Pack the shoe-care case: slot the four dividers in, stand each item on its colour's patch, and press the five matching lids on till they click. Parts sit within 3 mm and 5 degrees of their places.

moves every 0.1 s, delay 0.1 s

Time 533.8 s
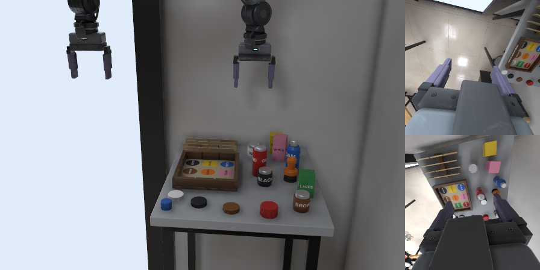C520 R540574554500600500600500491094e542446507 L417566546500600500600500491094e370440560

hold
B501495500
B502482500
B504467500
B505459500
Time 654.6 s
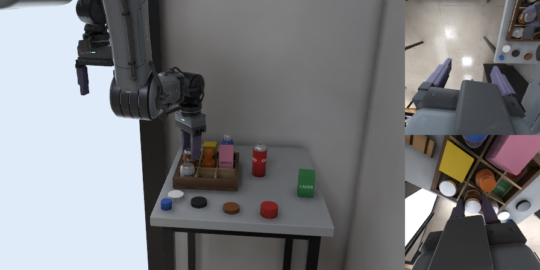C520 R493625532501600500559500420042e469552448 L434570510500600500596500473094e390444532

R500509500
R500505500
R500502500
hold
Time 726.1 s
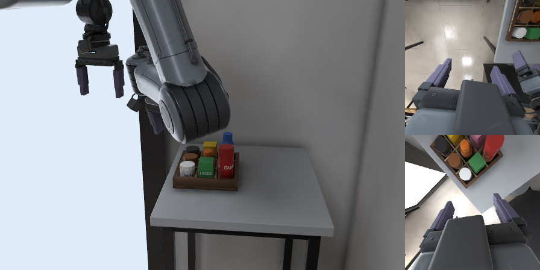C520 R484594498517596524582500442093e501545401 L434570510500600500596500473094e390444532

hold
hold
hold
hold
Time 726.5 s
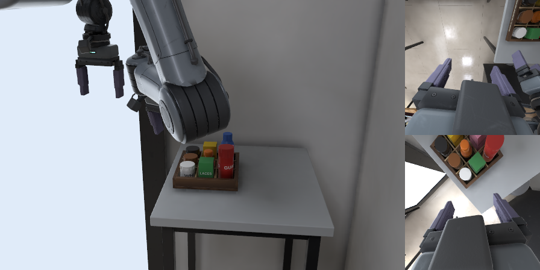C520 R484594498517596524582500442093e501545401 L434570510500600500596500473094e390444532

done
